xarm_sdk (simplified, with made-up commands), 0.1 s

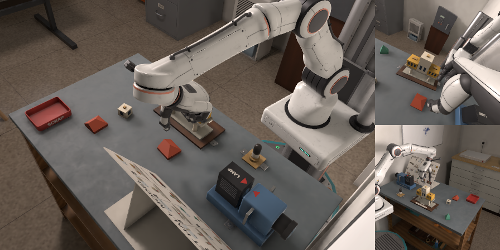R 559 -142 167, 0 -17 -98, -100 -6 1, 45, tips 21 19 176, 21 108 172, 9 62 106, -14 57 94, -30 55 85. Camera 964 373 849, -44 -52 -73, -80 60 6
arm.set_servo_cartesian([558.6, -142.2, 167.2, 179.3, -10.0, -86.3])
arm.set_gripper_position(280)
arm.move_thumb(21.0, 19.0, 176.1)
arm.move_index(21.2, 108.4, 171.6)
arm.move_middle(8.9, 61.9, 105.6)
arm.move_ring(-14.3, 57.2, 93.7)
arm.move_little(-30.0, 54.9, 85.0)

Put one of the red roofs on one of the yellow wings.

arm.set_servo_cartesian([581.2, -162.8, 130.7, 180.1, -12.7, -86.7])
arm.set_gripper_position(230)
arm.move_thumb(21.1, 24.8, 168.2)
arm.move_index(21.2, 107.0, 166.8)
arm.move_middle(8.7, 61.9, 105.3)
arm.move_ring(-14.4, 57.1, 93.8)
arm.move_little(-29.5, 55.0, 85.1)
